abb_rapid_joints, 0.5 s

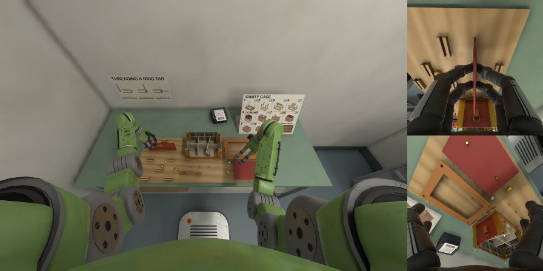R joints 14 -2 21 96 134 142 -20, 478 -257 164, 12 12 -98, -70 71 0, 126, tips 19 -93 133, 18 93 134, -18 93 134, -18 -92 134. L joints 23 22 31 32 158 111 -60, 560 338 96, 0 -26 -97, 100 -1 1, 0, tips 19 6 146, 18 -8 146, -18 -8 146, -18 7 146. Torso joints 844. Base. Head 0 56. Camera 105 0 879, 56 0 -83, 0 -100 0
T_ROB_R: MoveAbsJ [14.0,-1.6,20.6,96.2,134.2,141.5,-20.4], vmax, fine, tool0;
T_ROB_R: g_MoveTo 126.1;
T_ROB_R: Set_thumb [18.6,-93.1,133.3];
T_ROB_R: Set_index [18.4,93.4,134.4];
T_ROB_R: Set_middle [-18.4,92.7,134.3];
T_ROB_R: Set_ring [-18.4,-92.0,134.5];
T_ROB_L: MoveAbsJ [23.3,21.7,31.2,32.4,157.9,110.6,-60.2], vmax, fine, tool0;
T_ROB_L: g_MoveTo 0.0;
T_ROB_L: Set_thumb [18.6,6.4,146.1];
T_ROB_L: Set_index [18.4,-8.5,145.9];
T_ROB_L: Set_middle [-18.4,-7.9,145.5];
T_ROB_L: Set_ring [-18.4,7.1,145.6];
Set_torso [844.5];
Set_base [0.0,0.0,0.0];
Set_head [0.0,56.0];

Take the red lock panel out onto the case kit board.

T_ROB_R: MoveAbsJ [14.0,-1.6,20.7,96.2,134.1,141.6,-20.4], vmax, fine, tool0;
T_ROB_R: Set_thumb [18.6,-93.6,132.8];
T_ROB_R: Set_index [18.4,93.3,134.5];
T_ROB_R: Set_middle [-18.4,93.5,133.3];
T_ROB_R: Set_ring [-18.4,-92.8,133.8];
T_ROB_L: MoveAbsJ [23.3,21.8,31.0,32.3,158.0,110.5,-60.3], vmax, fine, tool0;
T_ROB_L: g_MoveTo 8.3;
T_ROB_L: Set_thumb [18.5,13.8,146.1];
T_ROB_L: Set_index [18.4,-15.7,146.0];
T_ROB_L: Set_middle [-18.4,-14.9,146.0];
T_ROB_L: Set_ring [-18.4,14.0,145.6];
Set_base [-0.1,0.0,0.0];
Set_head [0.2,56.0];
